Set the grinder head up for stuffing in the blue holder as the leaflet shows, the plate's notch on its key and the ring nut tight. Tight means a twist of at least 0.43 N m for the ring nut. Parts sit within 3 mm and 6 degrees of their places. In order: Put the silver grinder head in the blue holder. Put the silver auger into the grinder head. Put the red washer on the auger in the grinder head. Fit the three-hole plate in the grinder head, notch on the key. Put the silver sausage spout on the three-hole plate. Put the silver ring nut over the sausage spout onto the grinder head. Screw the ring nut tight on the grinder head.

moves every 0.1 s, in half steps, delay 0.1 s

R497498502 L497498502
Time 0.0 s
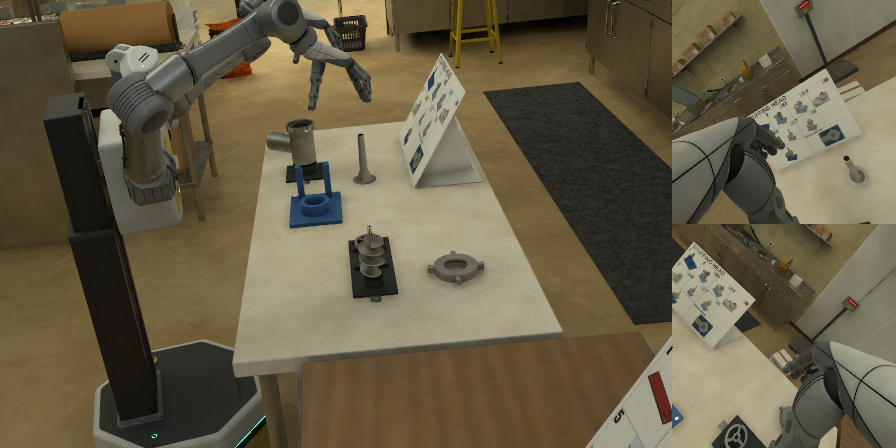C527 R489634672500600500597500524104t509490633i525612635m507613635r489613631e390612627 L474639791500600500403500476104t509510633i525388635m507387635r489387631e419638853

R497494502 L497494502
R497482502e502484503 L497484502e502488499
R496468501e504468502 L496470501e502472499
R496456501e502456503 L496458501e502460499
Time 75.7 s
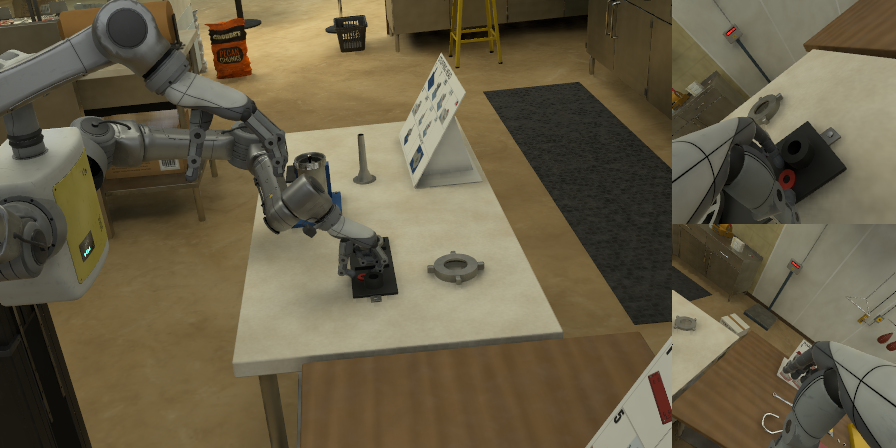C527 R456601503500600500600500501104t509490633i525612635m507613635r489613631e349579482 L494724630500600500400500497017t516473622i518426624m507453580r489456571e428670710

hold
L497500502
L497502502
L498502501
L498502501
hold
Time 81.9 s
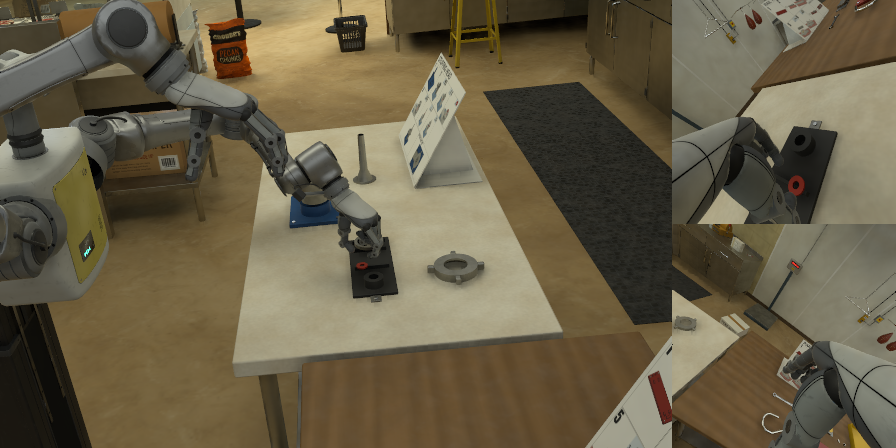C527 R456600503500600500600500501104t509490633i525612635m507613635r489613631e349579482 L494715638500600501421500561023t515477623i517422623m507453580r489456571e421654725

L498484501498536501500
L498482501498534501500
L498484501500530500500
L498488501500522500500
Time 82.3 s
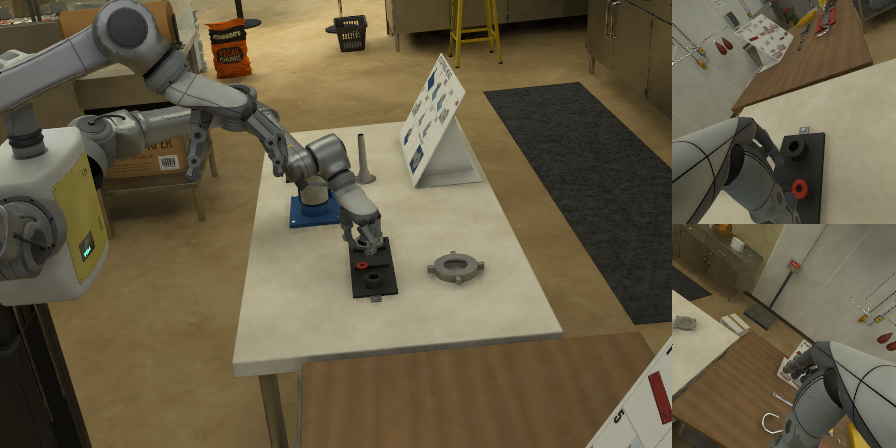C527 R456601503500600500600500501104t509490633i525612635m507613635r489613631e349579482 L494712638500600500439500579023t515477623i517422623m507453580r489456571e422649725

L498494501
hold
L498498501500500500500
hold
hold
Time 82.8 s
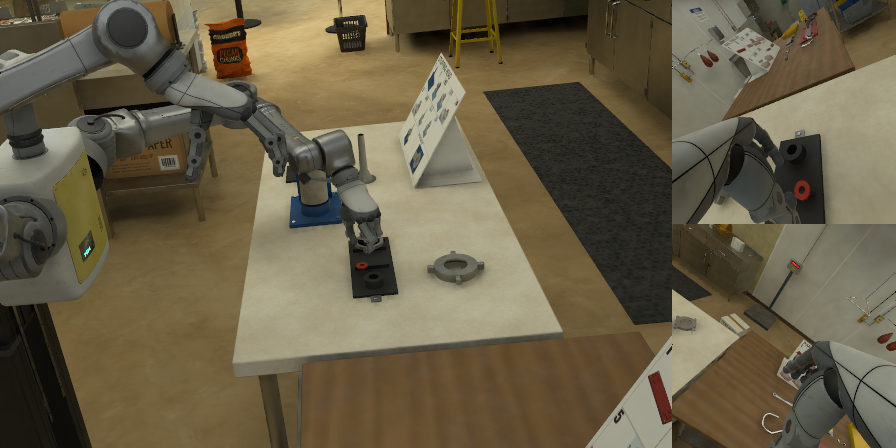C527 R456601503500600500600500501104t509490633i525612635m507613635r489613631e349579482 L494711638500600500448500585023t515477623i517422623m507453580r489456571e423647724

Lt500501501i500498502m500500501
Lt498506506i500491508m499499512
Lt496517511i502478512m498490534
Lt495528510i506472509m499460550
Lt495525505i505476503m500444542
Li506489500m502452520
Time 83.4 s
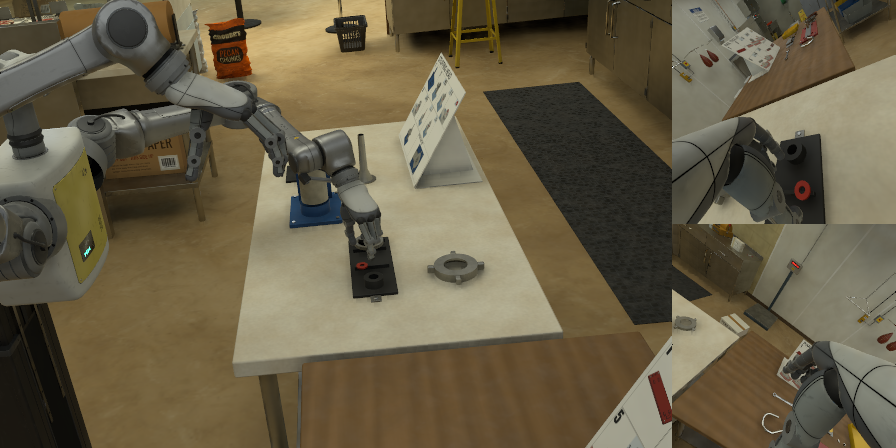C527 R456601503500600500600500501104t509490633i525612635m507613635r489613631e349579482 L494711638500600500448500585055t511493634i519400636m505443615r489456571e423647724

Lt499507498i504496499m502472502
Lm501485499
Lm500491500
hold
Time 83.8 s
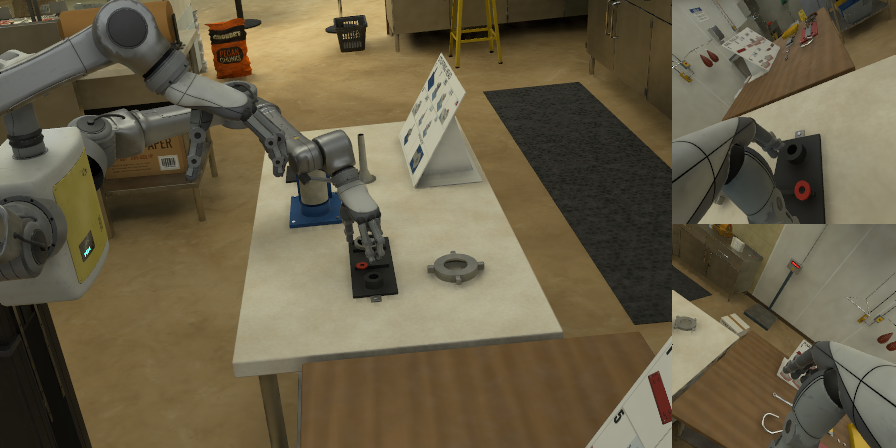C527 R456601503500600500600500501104t509490633i525612635m507613635r489613631e349579482 L494711638500600500448500585101t509509633i525391636m507392635r489456571e423647724

hold
L497502502t501494501i501499499m500505500
L496508501t501491501i501502499m500509500
L497510500t502488501i500505499m500511500
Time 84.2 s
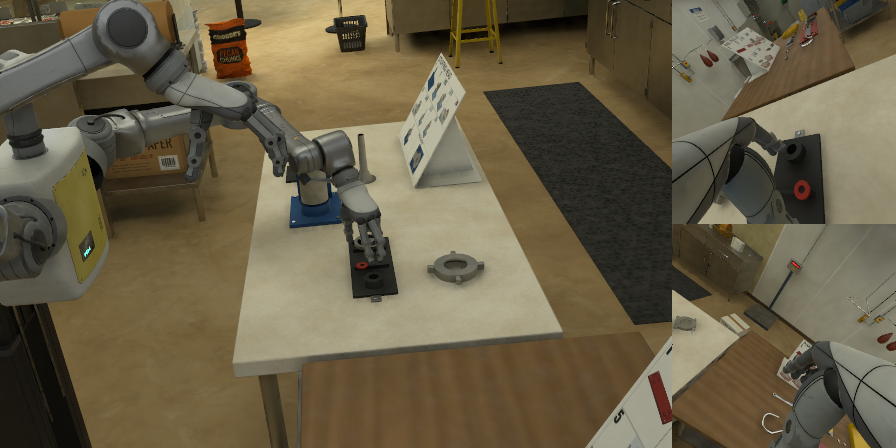C527 R456601503500600500600500501104t509490633i525612635m507613635r489613631e349579482 L494711638500600500448500585099t509507634i525394637m507390635r489456571e423647724

L497510500t502489500i500506499m500511500
L498510501t502490500i500507499m500511500e504502495
L497510502t502490500i500508500m500511500
L497510502t502490500i500510500m500511500
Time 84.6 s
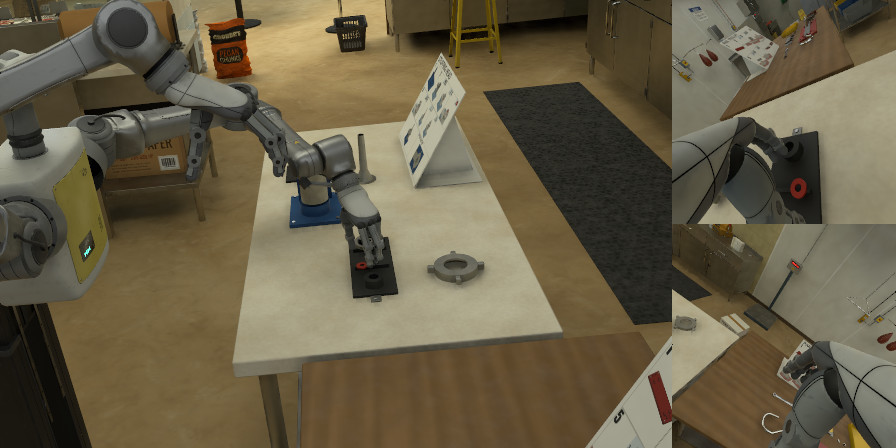C527 R456601503500600500600500501104t509490633i525612635m507613635r489613631e349579482 L494714638500600500448500585074t511493634i526401636m507404635r489456571e423648724

L496514501500502500500t502490500i500511500m500511500
L497518500t502490500i500511500m500511500
L498520501t501491500i500511500m500506500
L498522501t500498500i500505500m500505500
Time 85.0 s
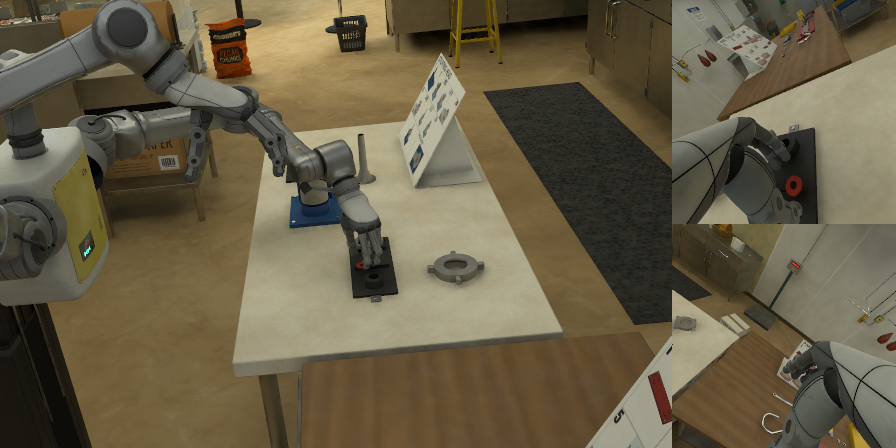C527 R456601503500600500600500501104t509490633i525612635m507613635r489613631e349579482 L494718638500600500448500586048t513481634i526415636m507418635r489456571e423650723

L498522501t500498500i500505500m500504500
L497514502i500502500m500501500
Lt500496500i500503500m500501500r500500498
Lt500499500i500502500r500500501
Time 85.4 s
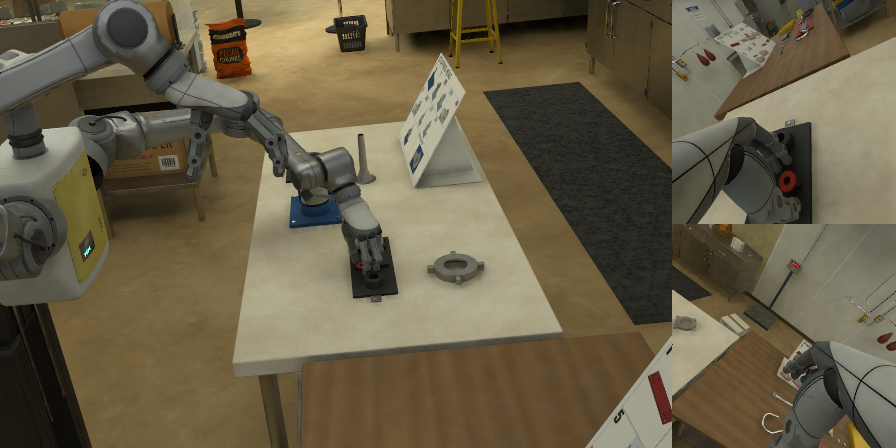C527 R456601503500600500600500501104t509490633i525612635m507613635r489613631e349579482 L494722638500600500448500586041t514478634i525421636m507421635r489456571e423653723

Lt500498500i500502500m500502500r500500501
Li500502500
Lt501496500i500505500m500504500
Lt501495500i500506500m500505500
Li500506500m500505500
L497498500t501496500i500506500m500505500
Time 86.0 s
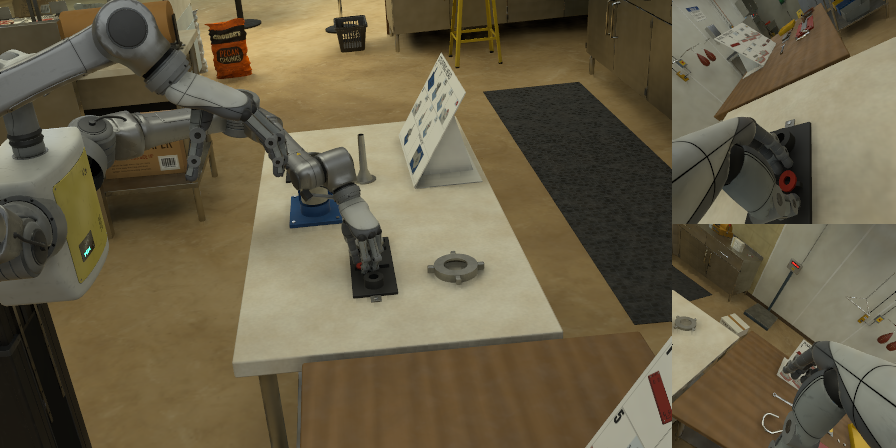C527 R456601503500600500600500501104t509490633i525612635m507613635r489613631e349579482 L494721638500600500448500586031t515473634i525426636m507425635r489456571e423653723

Lt501496500i500506500m500505500
Lt501496500i500506500m500505500
L498498501t501496500i500506500m500505500
Lt500501500i500501500m500505500
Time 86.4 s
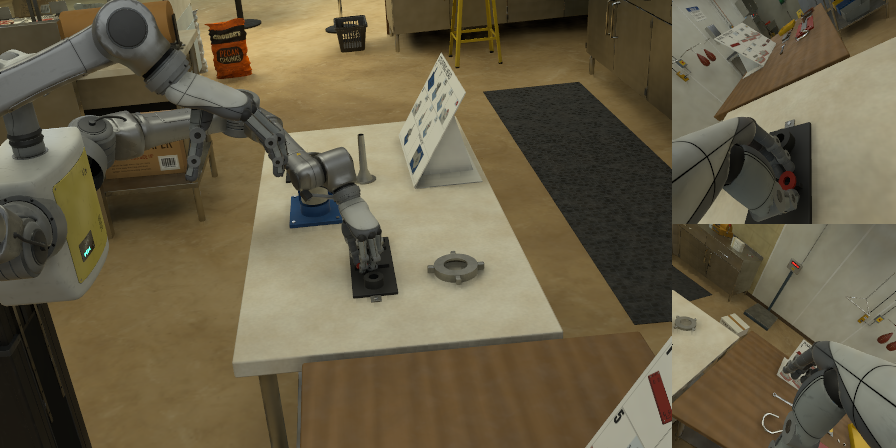C527 R456601503500600500600500501104t509490633i525612635m507613635r489613631e349579482 L494721638500600500448500586021t515469634i526433636m507431635r489456571e423653723

Lt500496499i500503499m500501499
Lt501491497i499504498m500502498r500500498
Lt501487497i499505498m500502498r500500497
Lt501491498i499504499r500500497
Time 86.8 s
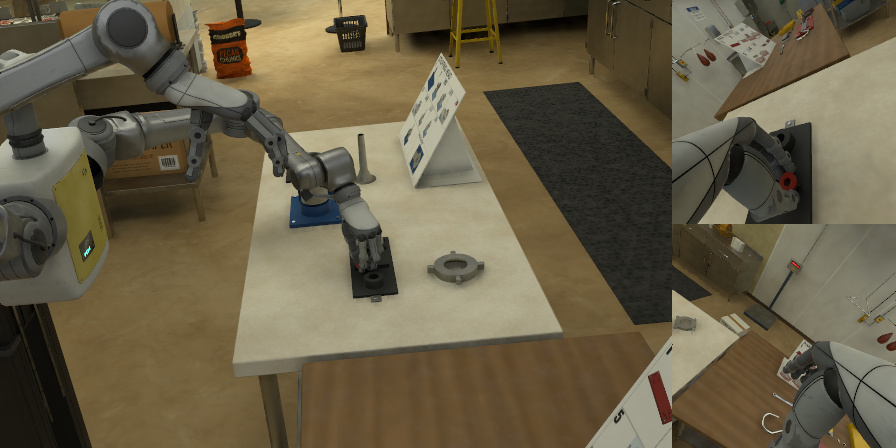C527 R456601503500600500600500501104t509490633i525612635m507613635r489613631e349579482 L494721638500600500448500586019t515469634i526435636m507433635r489456571e423653723

L498494501t501492498r500500497
L498474501t501492498i499506498m500504499r500500497
L497454502t501492498r500500497
L496452501t501491498r500500497
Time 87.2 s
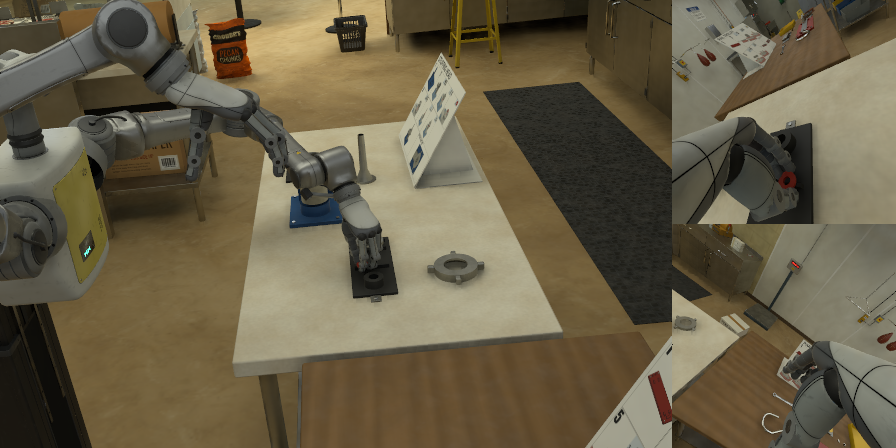C527 R456601503500600500600500501104t509490633i525612635m507613635r489613631e349579482 L494719638500600500448500586018t516468634i526434636m507433635r489456567e423652723

L497460500t501491498r500499497
L498474501t501490498r500499497
Lt501490498r500499497
Lt501490497
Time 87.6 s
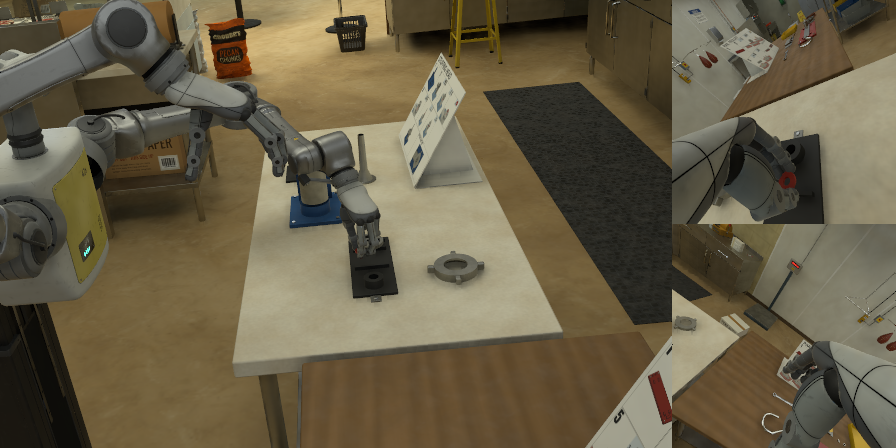C527 R456600503500600500600500501104t509490633i525612635m507613635r489613631e349579482 L494711638500600500448500586018t515468634i526435635m507433635r489455563e423647724

Lt501490497m500504498r500499498
L496498505t501489497
L491488521500496500500t501489497m500505498r499499499
L483476545500490500500t501489497i499506498e476480532
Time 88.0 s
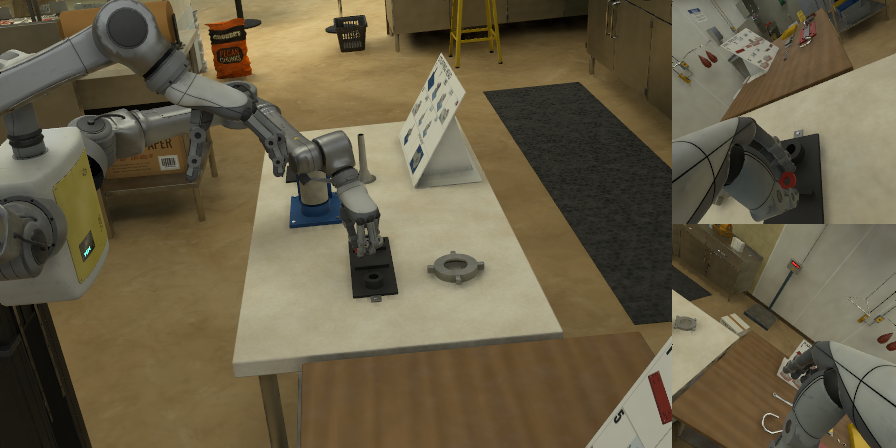C527 R456601503500600500600500501104t509490633i525612635m507613635r489613631e349579482 L494711638500600500448500586018t516468634i526435635m507433635r489454561e422647724

L475466568499486498500t501489497e459470549
L469460584500484500500t501489497
L467456591498482501500t501489497
L468456592498482501500t501489497
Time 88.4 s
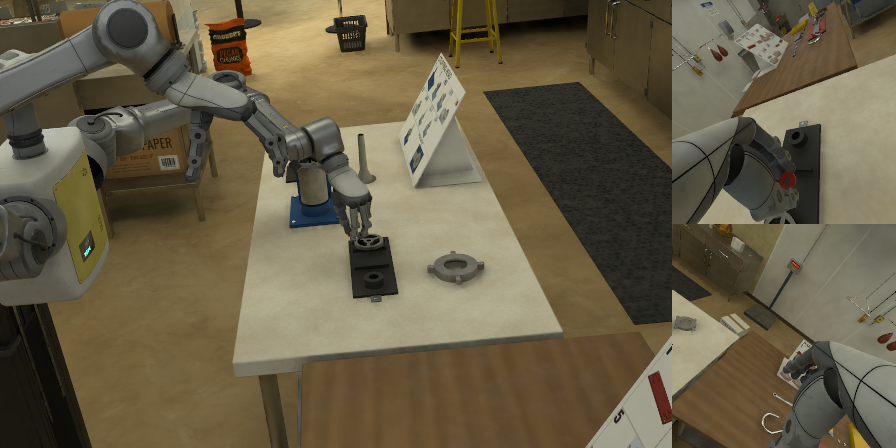C527 R456601503500600500600500501104t509490633i525612635m507613635r489613631e349579482 L489705651501600500440500580018t516468634i526435635m507433635r488454560e414642735

L468456592501482502500
L469456590501482502500
L469456590500482500500
L468456592500482500500e430458536
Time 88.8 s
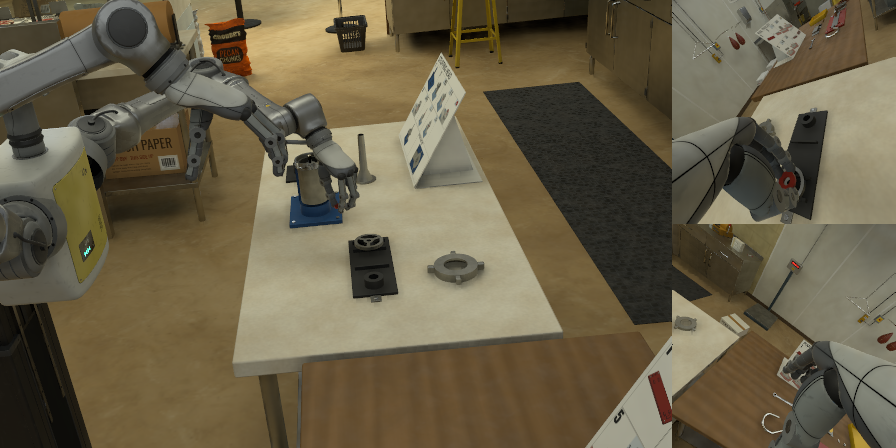C527 R456600503500600500600500501104t509490633i525612635m507613635r489613631e349579482 L483696670501600500430501572018t516468634i526435635m507433635r488454560e399635746

L467454591501482502500
L469454590501482502500
L469456590501482502500
L470456591501482502500
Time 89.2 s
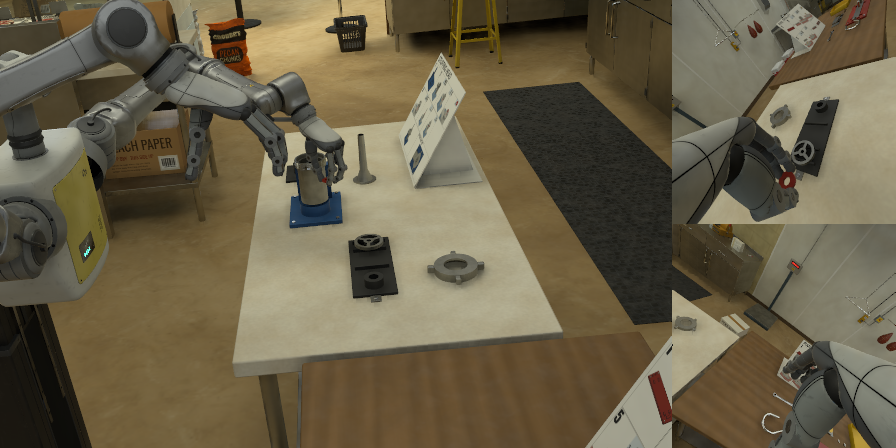C527 R456600503500600500600500501104t509490633i525612635m507613635r489613631e349580482 L476687690501600500421501561018t516468634i526435635m507433635r488454560e382627754

L470460591500482500500
L467466591498482501500
L467478588501482502500
L472494577501484502500
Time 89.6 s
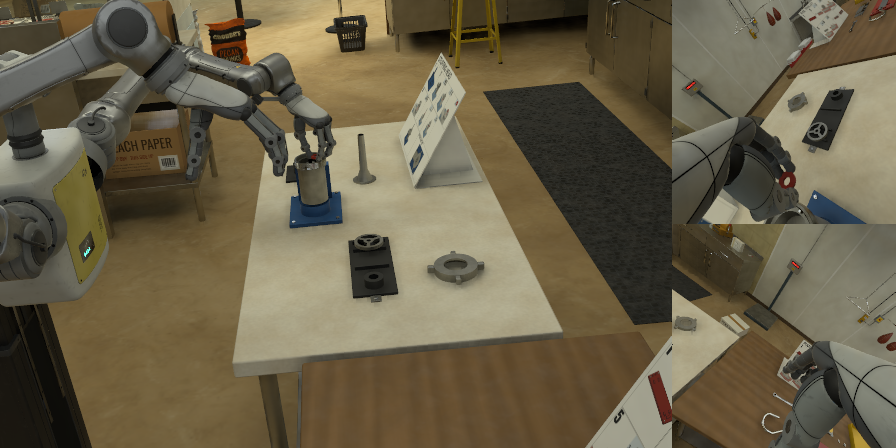C527 R456600503500600500600500501104t509490633i525612635m507613635r489613631e349580482 L469678709501600499414501550018t516468634i526435635m507433635r488454560e367621758

L482514550501486502500
L491526521500490500500
L498520504
hold
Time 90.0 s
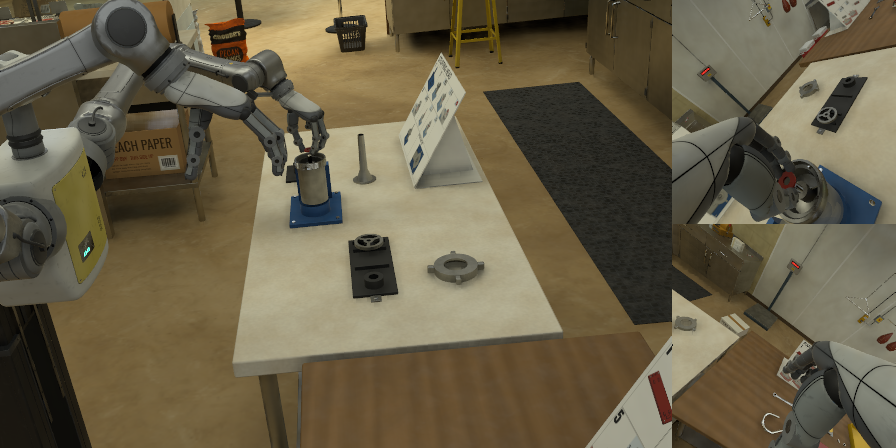C527 R455600503500600500600500501104t509490633i525612635m507613635r489613631e349579482 L465680721500600500409501541018t516468634i526435635m507433635r488454560e359620759

hold
hold
hold
hold
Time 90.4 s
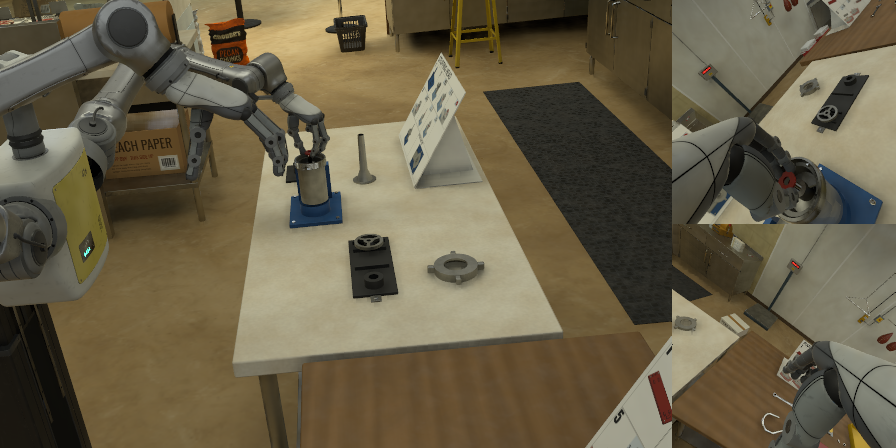C527 R456600503500600500600500501104t509490633i525612635m507613635r489613631e349580482 L465682721500600500409501541018t516468634i526435635m507433635r488454560e359620759

L498498497
hold
hold
hold
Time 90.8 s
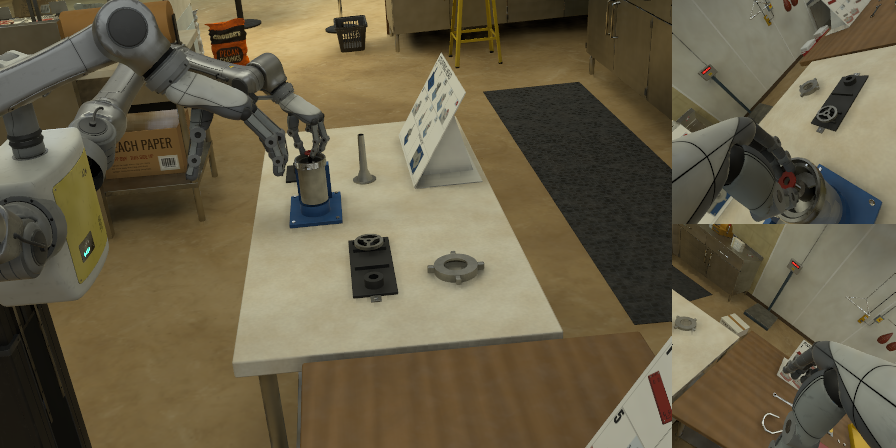C527 R456600503500600500600500501104t509490633i525612635m507613635r489613631e349580482 L465682720500600500409501541018t516468634i526435635m507433635r488454560e359620759

L497500500
L496500498501500502500
L496500498
hold
L497500500
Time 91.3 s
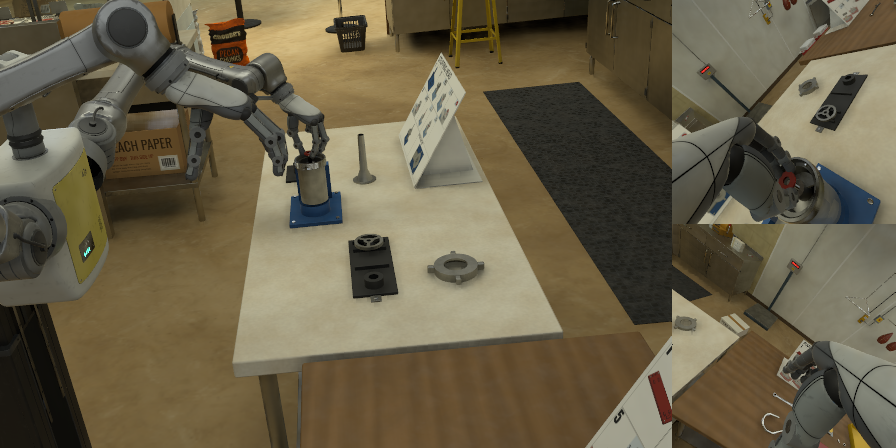C527 R456600503500600500600500501104t509490633i525612635m507613635r489613631e349580482 L465682720500600500409500541018t516468634i526435635m507433635r488454560e359620759

L497502500
L498504501
L498504501
L497504500
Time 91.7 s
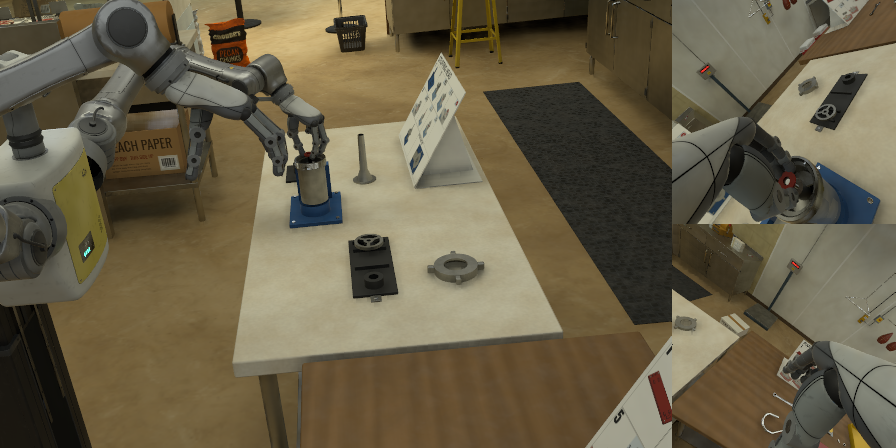C527 R456600503500600500600500501104t509490633i525612635m507613635r489613631e349580482 L465683720500600500409500541018t516468634i526435635m507433635r488454560e360620759

L499504498
hold
hold
hold
L497504500
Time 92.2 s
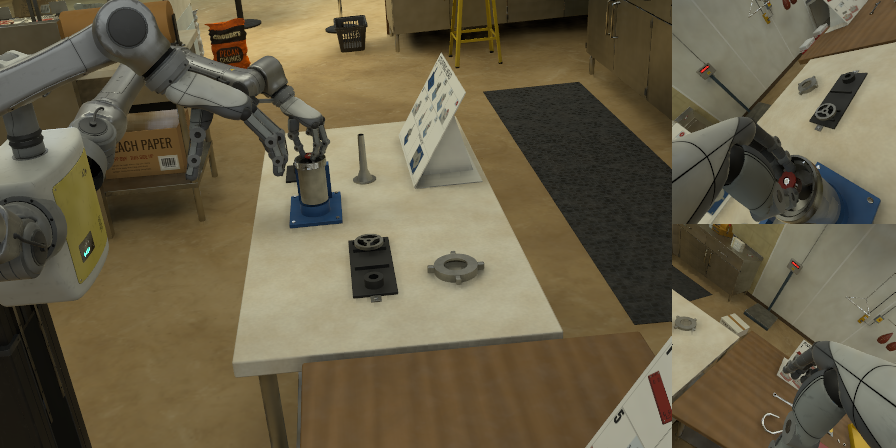C527 R456600503500600500600500501104t509490633i525612635m507613635r489613631e349580482 L465684720500600500409500541018t516468634i526435635m507433635r488454560e360620759

L497510500
L496512498
L497510500
L497506500
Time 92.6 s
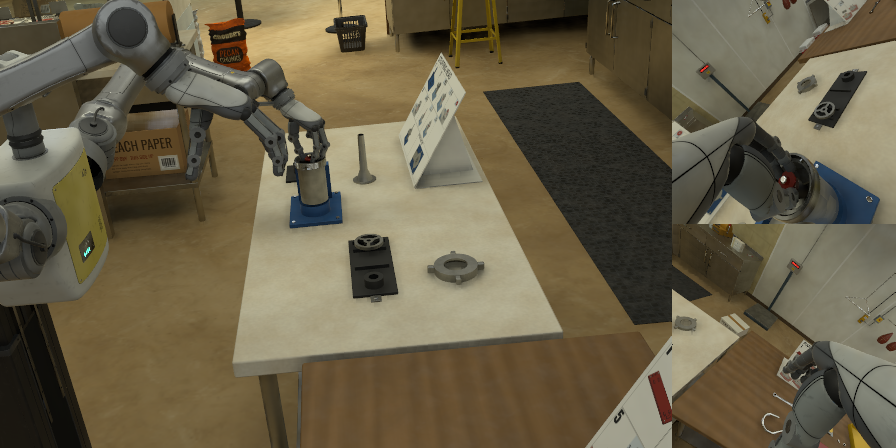C527 R456600503500600500600500501104t509490633i525612635m507613635r489613631e349580482 L465686720500600500409500541018t516468634i526435635m507433635r488454560e360621759

hold
hold
hold
Lt501494499i499503499m500502499
L498504501t500499500i500499500m500499500
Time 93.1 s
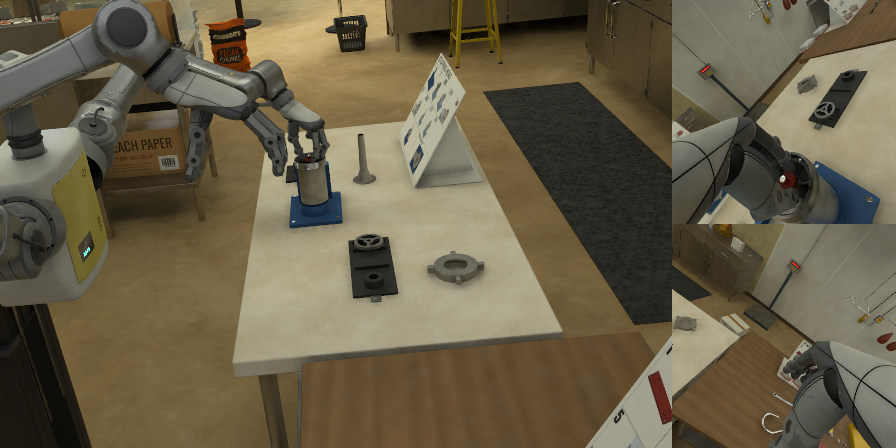C527 R456600503500600500600500501104t509490633i525612635m507613635r489613631e349579482 L465686720500600500409500541018t515468634i526435635m507434635r488454560e360621759

Lt500501500
Li500499500m500498500
Lt500500499i500499500
Lt500500499i500498500m500497501
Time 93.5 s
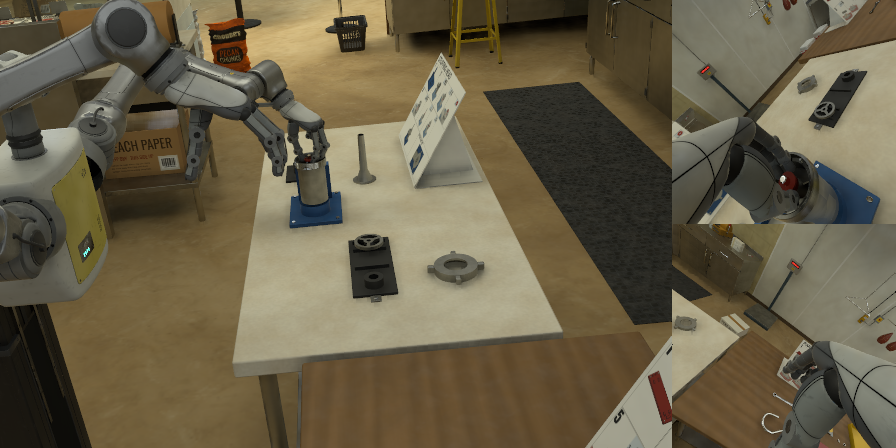C527 R455600503500600500600500501104t509490633i525612635m507613635r489613631e349579482 L465686720500600500409500541021t515471634i526434635m507433634r488454560e360621759

L499504498t500503500i500496500m500494501
L499502498i500497500m500493501
L499490498m500492501
L500474500m500492502
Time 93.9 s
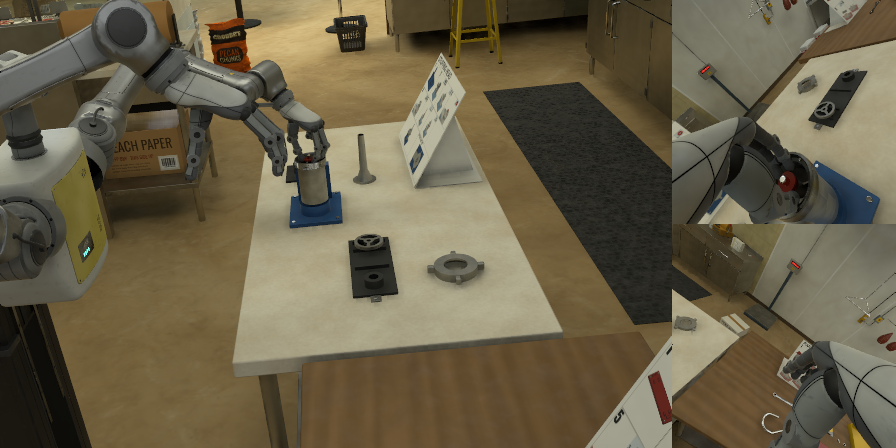C527 R455600503500600500600500501104t509490633i525612635m507613635r489613631e349579482 L465686720500600500409500541024t515472634i526430635m507432634r488454560e360621759

L500458500m500495501r500500501
L497448500t500499500i500497500m500500501r500502505
L496452498m500501500r501501506
L496468498r501501506
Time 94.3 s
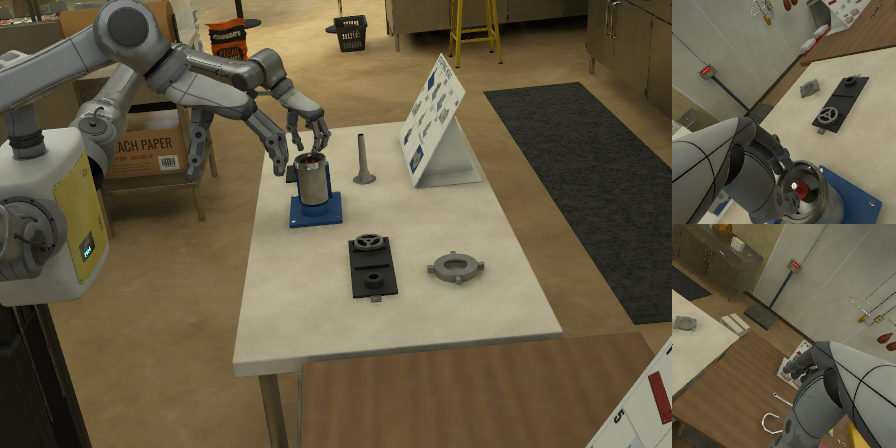C527 R456600503500600500600500501104t509490633i525612635m507613635r489613631e349579482 L465678720500600500409500541030t515473634i526429635m507425636r489455563e359619759

L497482500r501501506
Lr500501505
hold
hold
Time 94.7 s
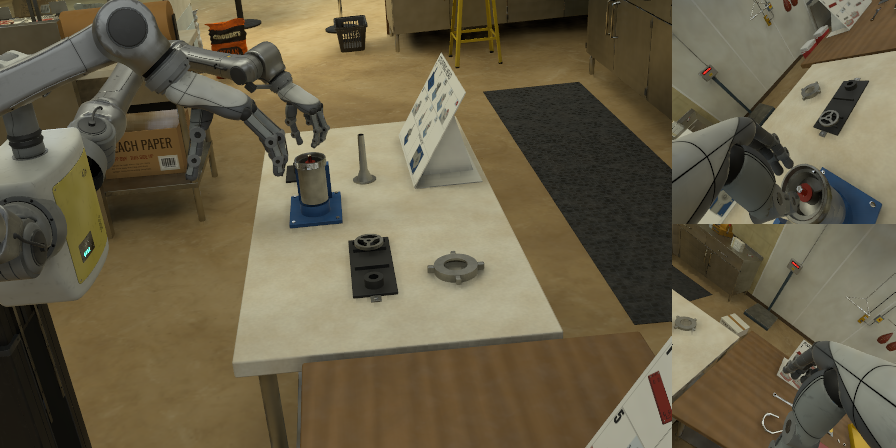C527 R456600503500600500600500501104t509490633i525612635m507613635r489613631e349579482 L465675720500600500409500541029t515472634i526427635m507426635r489456570e359619758

L501484494500488500500t500502500i499497500m500498500
L505474486500476500500t499505500i499494500m500495500
L513488471500470497500t499509500i500491500m500491500
L523510456500466497500t498510500i500490500m500490500e539510496
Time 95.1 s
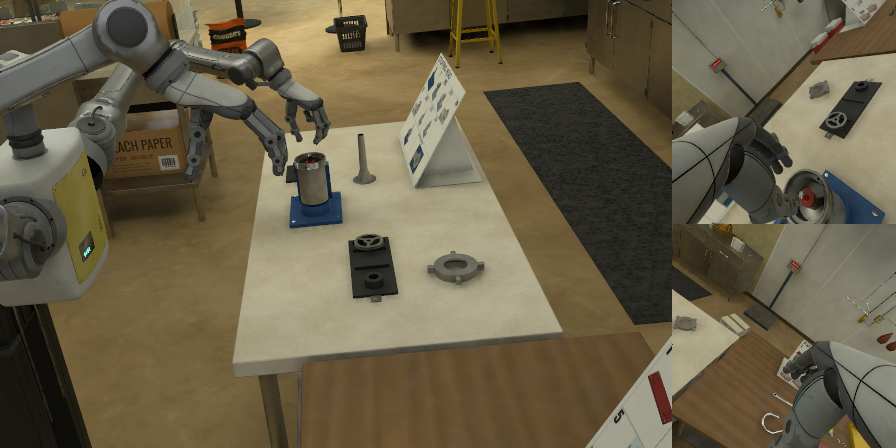C527 R456600503500600500600500501104t509490633i525612635m507613635r489613631e349579482 L466672719500600500405500530036t514475634i525423635m507423635r489456571e359618758

L528524447500466500500t498511500i500489500m500489500e559516492
L532528445500466500500t498511500i500489500m500489500e566520489
L530530443500464497500t498511500i500489500m500489500
L530530443500464497500t498511500i500490500m500490500
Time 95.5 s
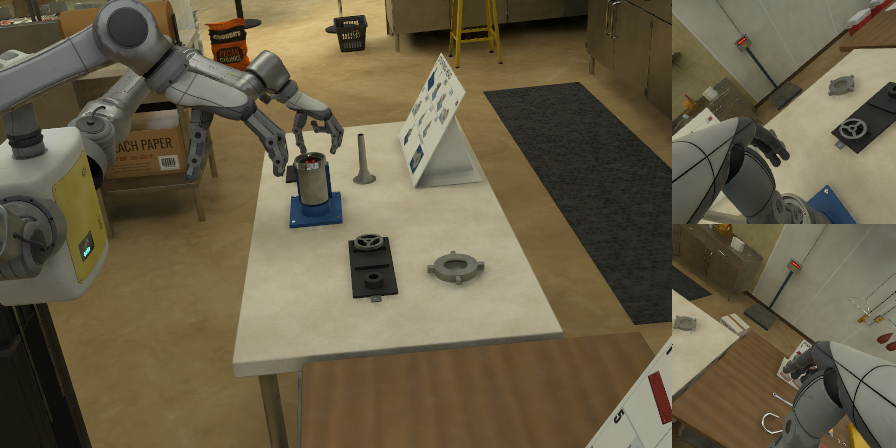C527 R456601503500600500600500501104t509490633i525612635m507613635r489613631e349579482 L473677708500600500400500505063t512488634i526409635m507409635r489456571e370621757

L529530444502464499500t499507500i500493500m500493500
L529530444500464500500
L530530443500464497500
L530532443502466499500
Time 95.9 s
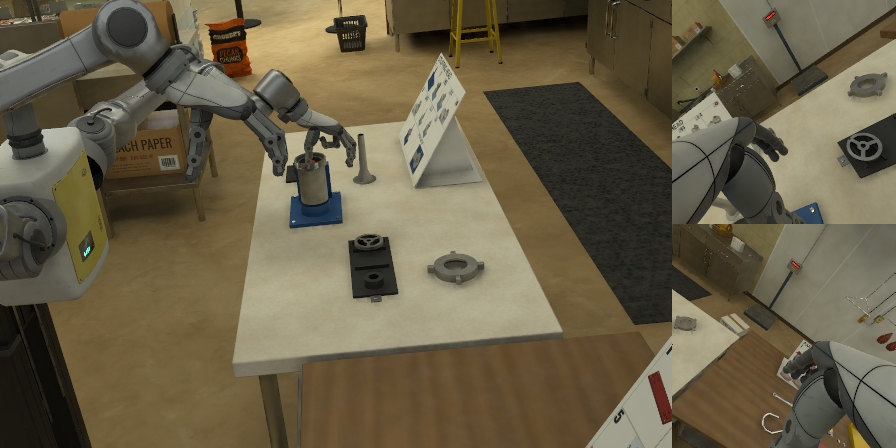C527 R456600503500600500600500501104t509490633i525612635m507613635r489613631e349579482 L480684696500600500402500478080t511497634i526401636m507401635r489456571e386628753

L530532443502466499500
L529530444500464500500
L529530444500464500500
L532530445502466499500e578526434
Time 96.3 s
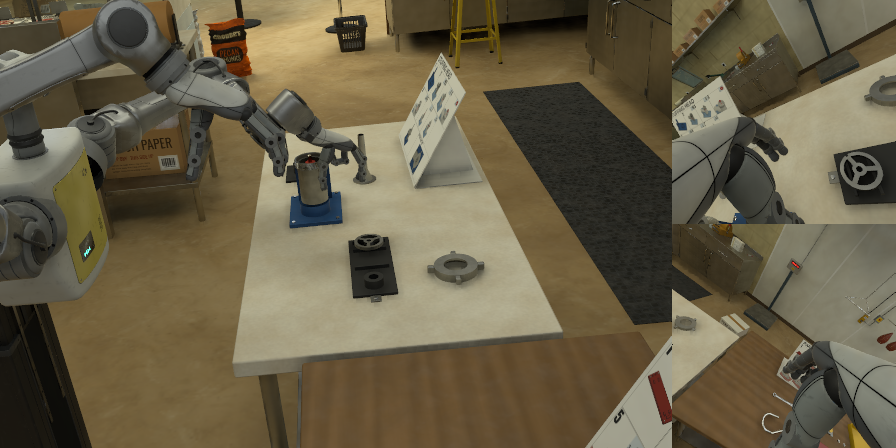C527 R456600503500600500600500501104t509490633i525612635m507613635r489613631e349579482 L487690685500600500412500453080t511497634i526401635m507401635r489456571e403635743

L532530445502466499500e573522430
L530530446502464499500
L528532447502464499500
L526534451502466499500
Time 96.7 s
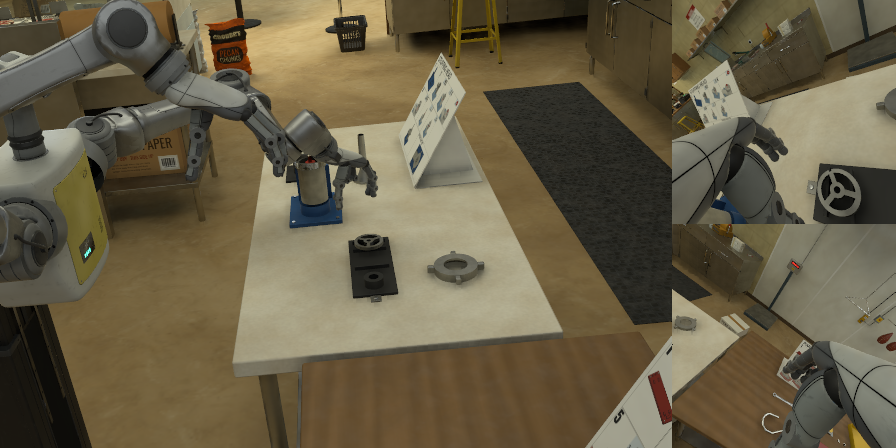C527 R456601503500600500600500501104t509490633i525612635m507613635r489613631e349580482 L494697673501600501427501432080t511497634i526401635m507401635r489456571e419641729

L521542460502466499500
L513546473500466497500
L507544485499472498500
L502536496500480500500
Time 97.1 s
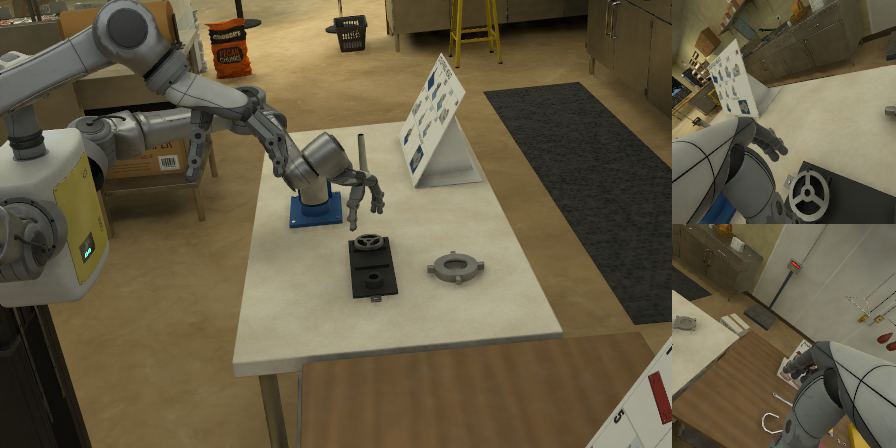C527 R456601503500600500600500501104t509490633i525612635m507613635r489613631e349580482 L499707665501600502446502416080t511497634i526401635m507401635r489456571e429648715

L498520501500488500500
hold
L497500502
hold
